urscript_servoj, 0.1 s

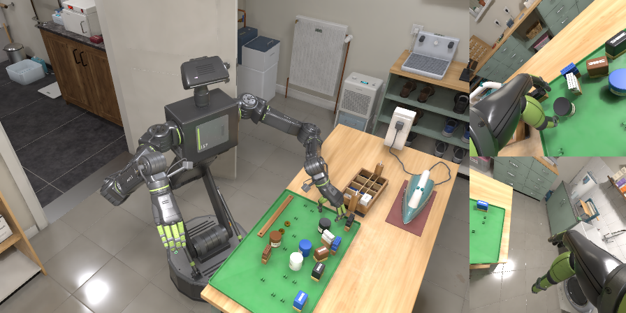R joints 85 56 -39 89 62 -105 26, 521 -399 349, 0 0 -100, 99 -16 0, 96, tips 15 -12 123, 21 106 124, 4 106 125, -13 107 122, -28 104 102. L joints 68 38 -63 89 39 -85 63, 610 231 103, 0 0 -100, -94 -34 0, 59, tips 15 -10 124, 24 -84 125, 6 -84 125, -10 -41 66, -22 -39 59. Torso joints 433. Base. Camera 1223 -668 1256, -63 44 -64, 57 82 0
servoj([1.4922, 0.9829, -0.6807, 1.5538, 1.0820, -1.8375, 0.4580]) # right
rq_move(0) # right
set_thumb([0.015, -0.012, 0.123]) # right
set_index([0.021, 0.106, 0.124]) # right
set_middle([0.004, 0.106, 0.125]) # right
set_ring([-0.013, 0.107, 0.122]) # right
set_little([-0.028, 0.104, 0.102]) # right
servoj([1.1892, 0.6613, -1.0963, 1.5482, 0.6833, -1.4888, 1.0923]) # left
rq_move(99) # left
set_thumb([0.015, -0.010, 0.124]) # left
set_index([0.024, -0.084, 0.125]) # left
set_middle([0.006, -0.084, 0.125]) # left
set_ring([-0.010, -0.041, 0.066]) # left
set_little([-0.022, -0.039, 0.059]) # left
set_torso([0.433])
set_base([0.000, 0.000, 0.0000])

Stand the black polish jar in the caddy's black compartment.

servoj([1.4922, 0.9834, -0.6802, 1.5548, 1.0826, -1.8379, 0.4587]) # right
servoj([1.1824, 0.6436, -1.1013, 1.5485, 0.6706, -1.4933, 1.1083]) # left
rq_move(98) # left
set_ring([-0.010, -0.041, 0.065]) # left
set_little([-0.022, -0.039, 0.060]) # left
set_base([0.000, 0.000, 0.0002])
